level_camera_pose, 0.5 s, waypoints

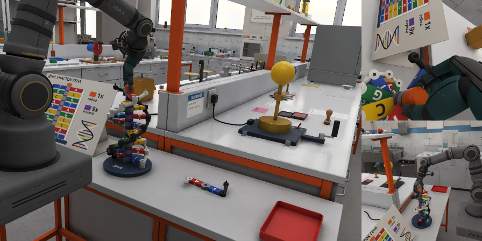R -161 189 1048, 8 98 -17, -36 19 91, 24, tips 14 20 105, 18 57 106, 3 57 105. Base. Camera 487, 2 27 96, 100 -7 0
R460547512508598483464519591024t500500500i500500500m500500500 B500500500

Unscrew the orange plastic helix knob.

R460547512518598502402518491009t498511497i500492498m500496499
